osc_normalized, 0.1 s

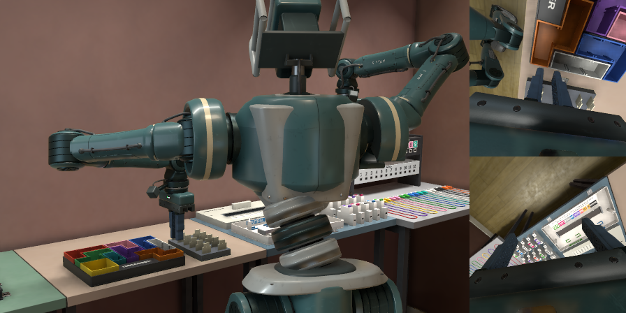R 385 -287 317, 0 0 -100, 0 100 0, 110. L 308 238 78, 0 0 -100, 92 39 0, 16. Base. Camera -1175 444 516, 96 -24 -15, -24 -97 0

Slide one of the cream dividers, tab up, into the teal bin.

[0.000, 0.000, 0.000, 0.000, 0.000, 0.000, -1.00, 0.034, -0.143, 0.001, 0.000, 0.000, 0.000, 0.71, 0.000, 0.000, 0.000]
